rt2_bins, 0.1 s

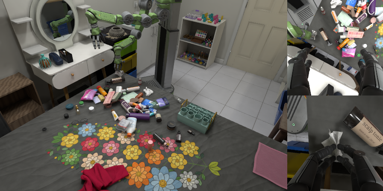R 476 31 89, 1 0 -100, 77 64 0, 0, tips 18 -4 148, 18 12 148, -18 11 148, -18 -5 149. L 676 197 482, -15 9 -98, 50 86 0, 126, tips 18 74 147, 18 -74 147, -18 -74 147, -18 74 147. Base. Camera 938 1809 1163, -32 -72 -62, -93 38 3

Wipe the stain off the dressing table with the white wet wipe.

0 128 128 135 128 128 128 255 128 136 123 128 119 122 128 119 122 128 138 121 128 128 128 128 128 128 0 128 128 128 128 128 128 128 128 128 128 128 128 128 128 128
